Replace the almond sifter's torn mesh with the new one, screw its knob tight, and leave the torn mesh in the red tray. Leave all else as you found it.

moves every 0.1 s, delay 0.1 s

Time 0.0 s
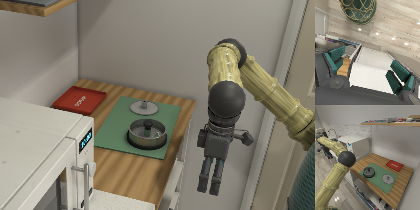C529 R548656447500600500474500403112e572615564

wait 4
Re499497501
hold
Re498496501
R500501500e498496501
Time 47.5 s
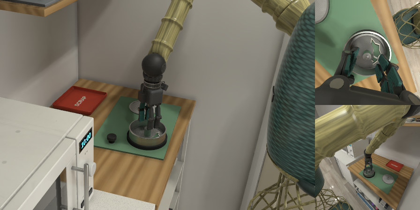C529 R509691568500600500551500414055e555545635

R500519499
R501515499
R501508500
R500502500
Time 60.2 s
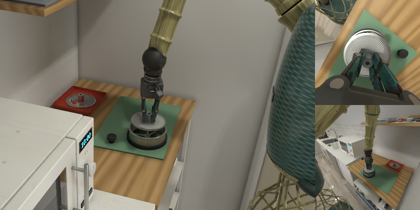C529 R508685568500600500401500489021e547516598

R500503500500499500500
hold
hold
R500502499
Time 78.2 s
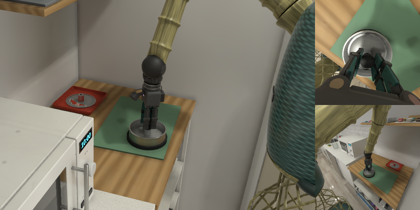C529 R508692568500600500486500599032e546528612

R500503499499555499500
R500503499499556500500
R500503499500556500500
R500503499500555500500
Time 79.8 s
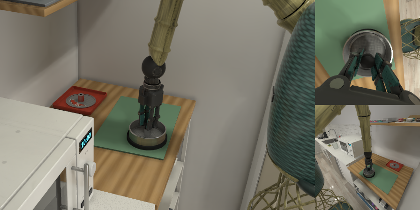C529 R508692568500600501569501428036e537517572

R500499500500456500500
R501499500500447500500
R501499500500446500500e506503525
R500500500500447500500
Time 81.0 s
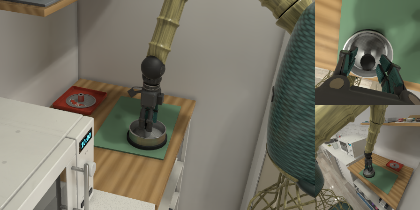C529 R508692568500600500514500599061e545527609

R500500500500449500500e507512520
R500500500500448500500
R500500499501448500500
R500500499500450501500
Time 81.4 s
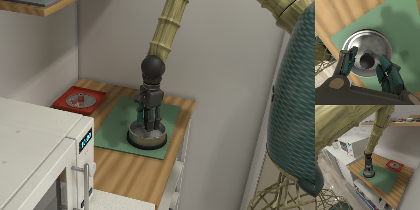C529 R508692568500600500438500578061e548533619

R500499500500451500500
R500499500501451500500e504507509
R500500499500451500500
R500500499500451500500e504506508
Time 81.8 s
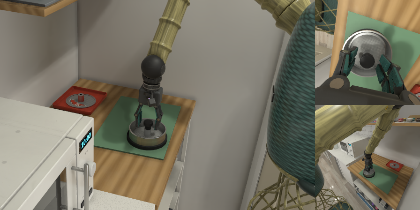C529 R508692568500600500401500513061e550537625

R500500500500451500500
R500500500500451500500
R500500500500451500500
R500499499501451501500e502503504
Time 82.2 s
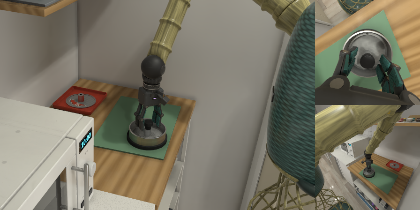C529 R508692568500600500419500441061e552540629

R501499499501451501500
R500500499500452500460
R500500500500467500460
R500500501500487500460
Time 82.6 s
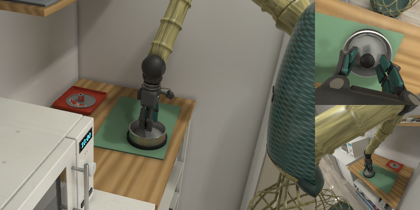C529 R508692568500600500482500402061e553542632

R500500500500498500460
R500501500500503500490
R500501500500519500490
R500501500500538500490
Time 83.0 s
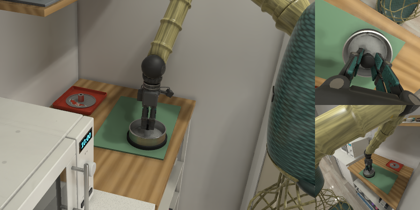C529 R508692568500600500492500400032e553542632

R500501500500548500500
R500501500500550500500e495494491
R500501500500550500500
R500501500499550500500
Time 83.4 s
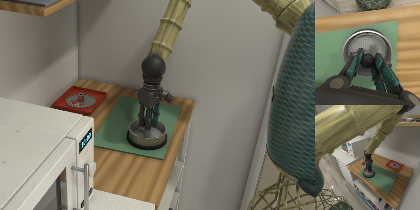C529 R508692568500600500433500426032e552540629

R500501500499550500500
R500501500499550500500
R500501499499549500500e495493490
R500501499499549500500
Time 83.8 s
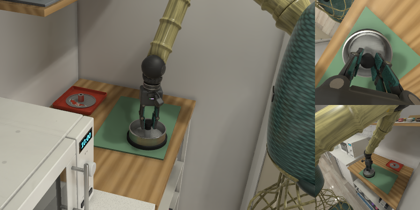C529 R508692568500600500400500494032e551538627

R500501499500550500500
R500502499499550500500
R500502499499551500500
R500502499499552500500e493491484
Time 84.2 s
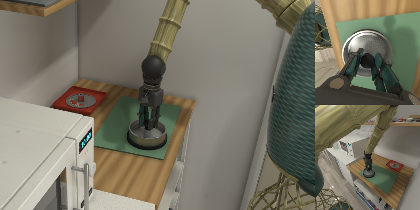C529 R508692568500600500424500565032e549534622

R500502499499552500500
R500502499499552499500
R500502499499551499500e491491479
R500502499499552500500
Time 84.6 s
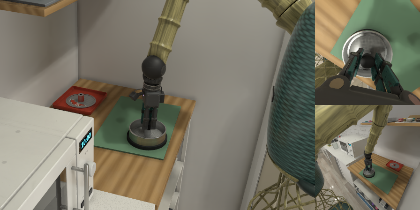C529 R508692568500600501493499600032e547529614

R500502499499554500500
R500502499499554500500
R500502499499554500500e488488465
R500502499499554500500
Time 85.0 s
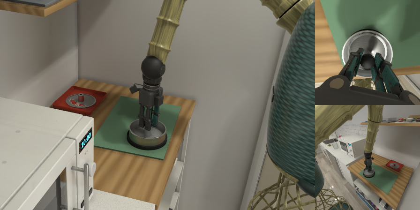C529 R508692568500600501568499573032e543524602

R500502499499554501500
R500502499500554501500
R500502499500555500500
R500502499500555500500
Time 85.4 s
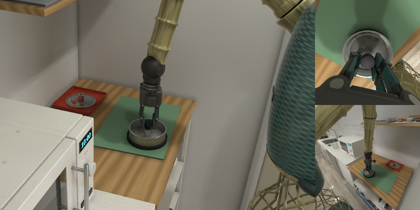C529 R508692568500600500600500499032e540519587

R500502499500554500500
R500502499500541500500
R500502499500520500500
hold
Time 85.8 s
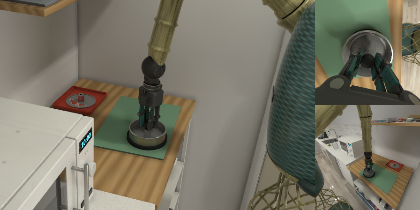C529 R508692568500600500572500430032e538517576

hold
R500502499500499500529
R500502499500494500500
R500502499500475500500
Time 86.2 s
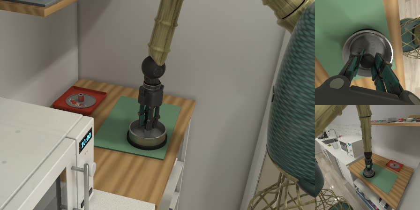C529 R508692568500600500568500427033e537517575

R500500499500456500500
R501500500500447500500
R501500500501446500500
R500500500501446501500e507506527
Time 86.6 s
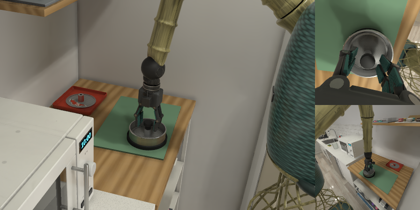C529 R508692568500600500597500476061e538519583

R499499499500446500500e510508534
R500499500500447500500
R500500501500447500500
R500500500500446500500
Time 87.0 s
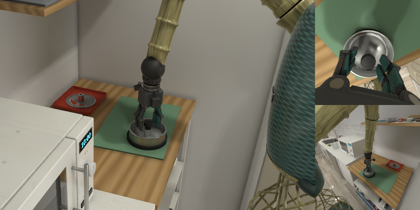C529 R508692568500600500583500556061e542522597

R500499500500446500500e511514532
R500499499500447501500
R500500499500449501500
R500500500500449500500
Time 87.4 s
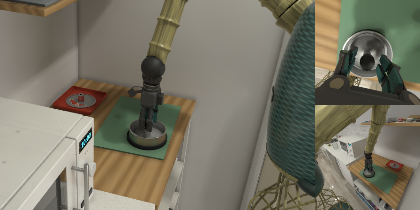C529 R508692568500600500514500599061e546529612

R500500500500449500500e507510518
R500500500500449500500
R500499499501448500500
R500500499501449500500
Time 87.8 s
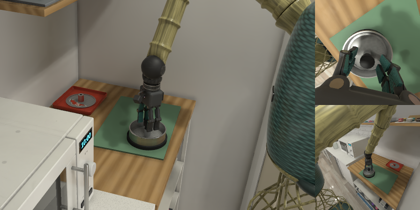C529 R508692568500600500440500580061e549534621

R500500500500451500500
R500500500500451500500e504506509
R500500500500451500500
R500500499500451500500
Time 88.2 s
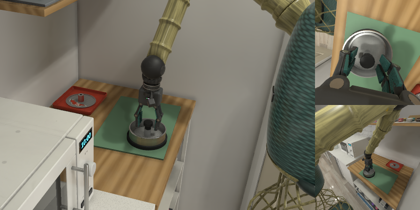C529 R508692568500600500401500515061e551538626

R500500499500451500500
R500499500500451501500e503504505
R500500500500451501500
R500500499501453500460
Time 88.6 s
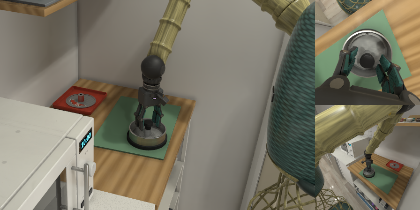C529 R508692568500600500418500442061e552540630

R500500499501469500460
R500500500500489500460
R500500500500499500462
R500501500500504500500
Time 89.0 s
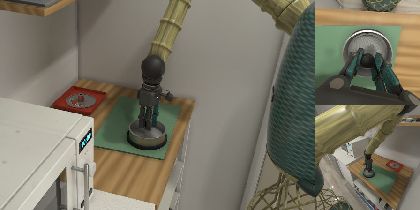C529 R508692568500600500453500412032e553542631

R500501500500521500500
R500501500500539500500
R500501499499548500500
R500501499499550500500
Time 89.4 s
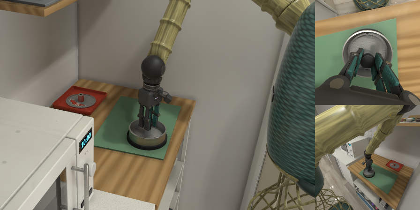C529 R508692568500600500428500430032e552541630

R500501499499550500500
R500501499499550500500e496494491
R500501499499549500500
R500501499500549500500
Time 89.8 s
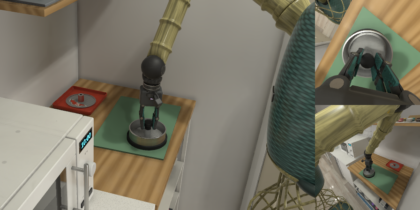C529 R508692568500600500400500499032e551538627

R499501499500550500500
R499501499500551500500
R499501499499552500500
R499501499499552500500
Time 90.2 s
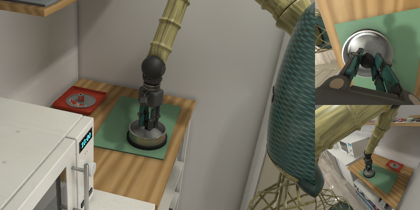C529 R508692568500600500427500569032e549535622

R499501499499552500500e493490484
R499501499499552500500
R499501499499552500500
R499502499499553500500
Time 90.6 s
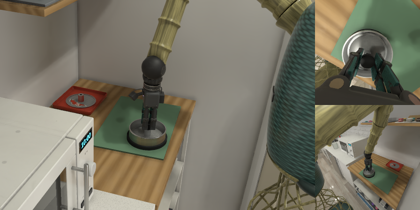C529 R508692568500600501499499600032e547530615

R499502499499554500500e490488475
R499502499499555500500
R499502499499555500500e489487467
R499502499499554501500
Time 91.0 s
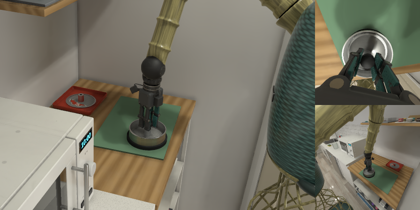C529 R508692568500600501572499569032e543525604

R500502499499554501500
R500502499500555500500
R500502499500555500500
R500502499500554500500
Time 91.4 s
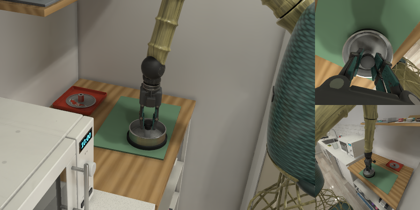C529 R508692568500600500600500492032e540520589

R500502499500553500500
R500502499500536500500
R500502499500514500500
hold
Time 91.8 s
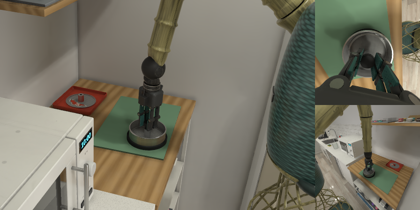C529 R508692568500600500570500429032e538518577

hold
R500502499500499500529
R500502499500495500500
R500502499500476500500
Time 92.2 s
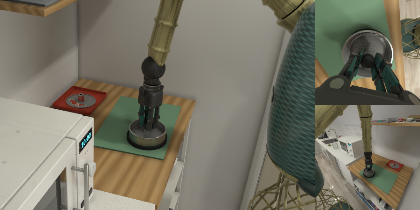C529 R508692568500600500569500427032e538518577

R500502499500456500500
R500502499500447500500
R500501500500445500500
R500499500501446500500e509508532
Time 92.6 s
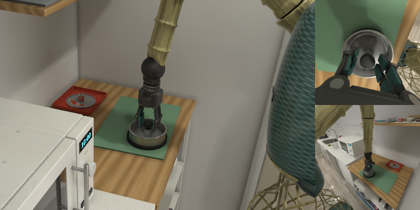C529 R508693568500600500597500475062e539520586

R500499500501446501500
R500499499500446500500e511512536
R500500500500446500500
R500500501500447500500
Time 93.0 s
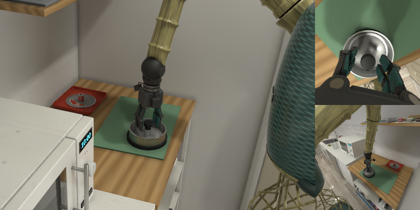C529 R508692567500600500583500556061e543524601

R500500500500447500500
R500500499500447500500e509513525
R500499500500448500500
R500499499500449500500
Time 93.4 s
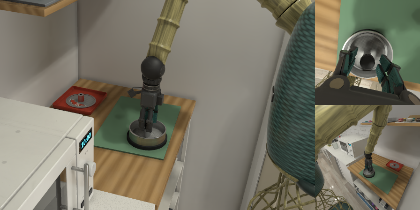C529 R508693568500600500515500599061e546531615

R501500500500449501500e506509514
R500500500500449501500
R500500499500450500500
R500500499500451500500
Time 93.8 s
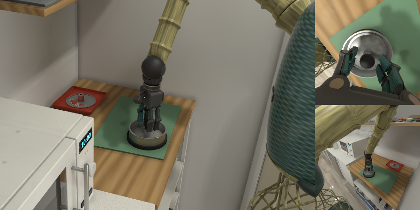C529 R508692568500600500440500580061e549535622

R500500500500451500500
R500500500501451500500e502506506
R500499500501451500500
R500499499500451500500
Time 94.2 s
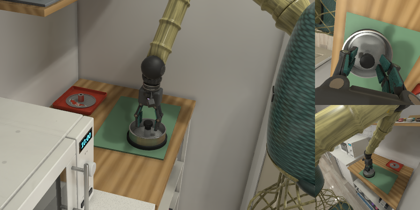C529 R508693568500600500401500516061e551539627

R500500500500451500500
R500500500500451500500e502504504
R500500500500451500500
R500500499501451500500
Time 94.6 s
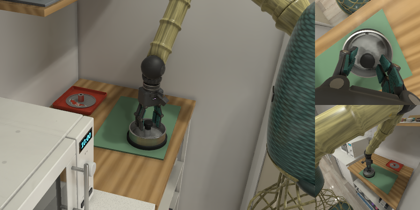C529 R508692568500600500417500444061e552541630

R500500499501451500500
R500499500500451500460
R500499500500464500460
R500500500500484500460
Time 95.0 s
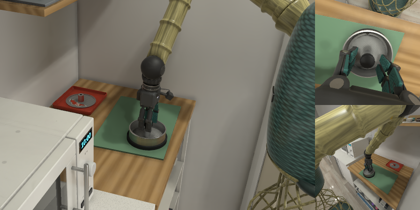C529 R508692568500600500479500402061e553543632

R500501499500497500460
R500502500500502500490
R500502500500515500490
R500502500500535500490
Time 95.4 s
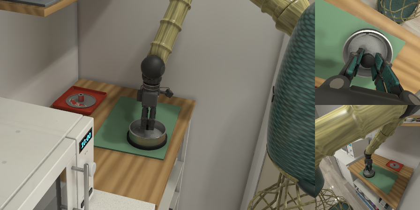C529 R508692568500600500492500400032e553544633

R500502500500547500500
R500502500500550500500e496495493
R500502500500550500500
R500502499500550500500
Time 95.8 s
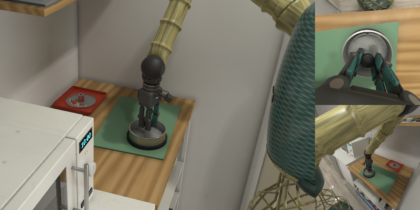C529 R508692568500600500435500424032e553542631

R500502499499550500500
R500502499499550500500
R500502499500551500500
R499502499500551500500
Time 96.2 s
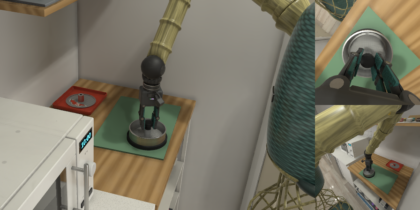C529 R508692568500600500401500489032e552540629

R499502499500550500500
R499502499500550500500
R499502499499551500500
R499502499499551500500e493492487
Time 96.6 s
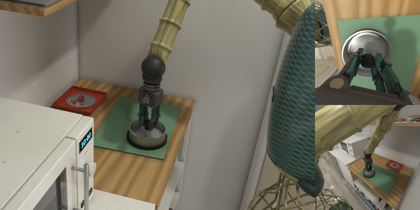C529 R508692568500600500420500560032e550537625

R499502499499552500500
R498502499500553500500
R498502499500553500500
R498503499499553500500
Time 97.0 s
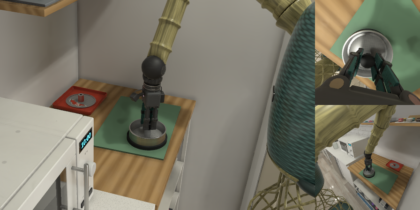C529 R508692568500600500486500599033e548533619

R498503500499552500500
R499503500500553500500
R499503500500554500500e488487470
R499503500500555500500
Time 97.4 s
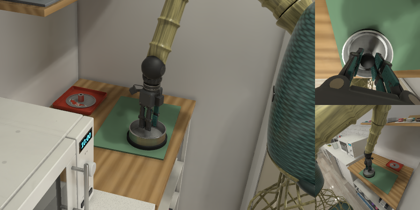C529 R508692568500600500561500579032e545528611

R499503500500555500500
R499503500500554500500
R499503500500548500500e488490463
R499503500500540500500
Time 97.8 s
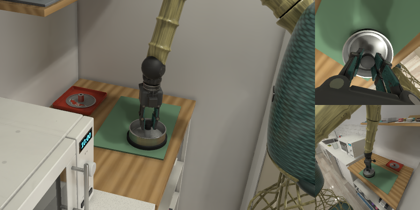C529 R508692568500600500600500509032e542522597

R499503500500530500500
R500503499500521500500e492497478
R499503499500513500500
hold
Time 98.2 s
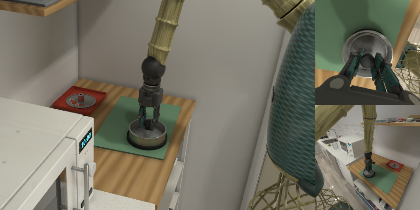C529 R508692568500600500594500467032e539519587

hold
R499503499500503500523
hold
hold
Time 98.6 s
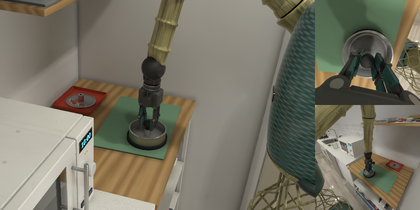C529 R508692568500600500593500463036e539519586

hold
R501496500500501500509
R501488500
R501477500500501500519
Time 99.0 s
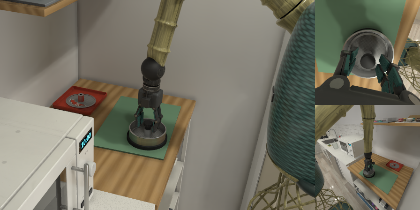C529 R508693568500600500592500462065e539519585

R504465499
R510457497500500500527
R520458493
R526465491500500499518
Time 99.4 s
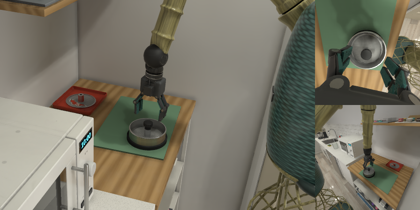C529 R510678567500600500592501461094e549508590

R523474492500500499500
R516483495
R508493498
hold
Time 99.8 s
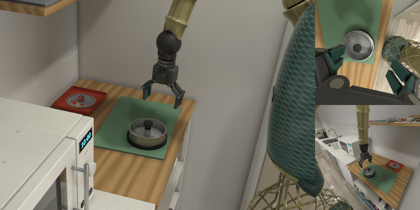C529 R520666565500600500592501461112e560497590

hold
hold
hold
hold
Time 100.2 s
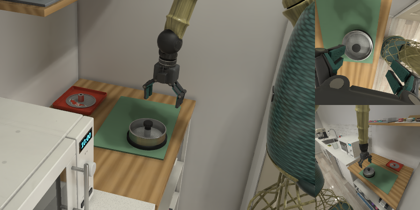C529 R520666565500600500592500461112e561497591

hold
hold
hold
hold
